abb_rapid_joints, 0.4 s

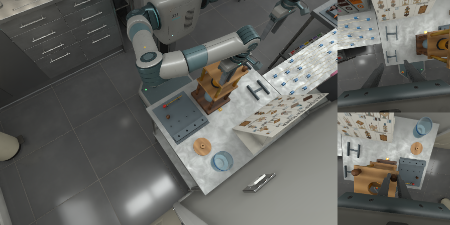R joints 112 24 -88 98 -68 98 -104, 561 -66 1153, 0 0 -100, 0 -100 0, 23. L joints 120 57 -90 117 -64 105 -117, 472 310 1165, 0 0 -100, 0 -100 0, 73. Torso joints 683. Base. Camera 805 -566 1901, -31 23 -92, 56 83 2
T_ROB_R: MoveAbsJ [112.3,23.7,-87.6,97.6,-68.5,98.0,-104.1], vmax, fine, tool0;
T_ROB_R: g_MoveTo 23.3;
T_ROB_L: MoveAbsJ [119.8,57.3,-90.0,116.8,-63.9,104.6,-117.0], vmax, fine, tool0;
T_ROB_L: g_MoveTo 73.1;
Set_torso [683.0];
Set_base [0.0,0.0,0.0];

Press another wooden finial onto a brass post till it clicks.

T_ROB_R: MoveAbsJ [111.4,23.9,-87.9,98.4,-69.3,97.2,-103.9], vmax, fine, tool0;
T_ROB_R: g_MoveTo 14.4;
T_ROB_L: MoveAbsJ [119.8,57.3,-90.1,116.7,-63.9,104.6,-117.1], vmax, fine, tool0;
